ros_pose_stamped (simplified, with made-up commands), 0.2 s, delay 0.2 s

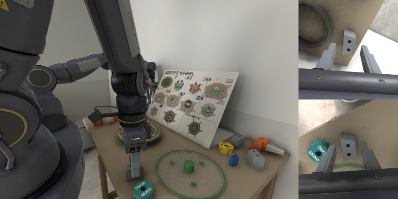R 293 -184 41, -1 0 -100, 26 96 0, 45. L 668 385 64, 0 0 -100, -39 92 0, 45. Base. Camera 175 -487 300, 47 85 -24, 87 -49 -2
right_pose: {position: {x: 0.2931, y: -0.1844, z: 0.0413}, orientation: {x: -0.133, y: -0.991, z: 0.001, w: 0.003}}
right_gripper: {position: 0.0452}
left_pose: {position: {x: 0.6682, y: 0.3850, z: 0.0641}, orientation: {x: 0.197, y: -0.980, z: 0.000, w: 0.001}}
left_gripper: {position: 0.0455}
base: {forward: 0.0000, left: 0.0000, turn_left: 0.000}

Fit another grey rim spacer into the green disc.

right_pose: {position: {x: 0.2923, y: -0.1842, z: 0.0353}, orientation: {x: -0.133, y: -0.991, z: 0.001, w: 0.002}}
left_pose: {position: {x: 0.6683, y: 0.3849, z: 0.0641}, orientation: {x: 0.197, y: -0.980, z: 0.000, w: 0.001}}
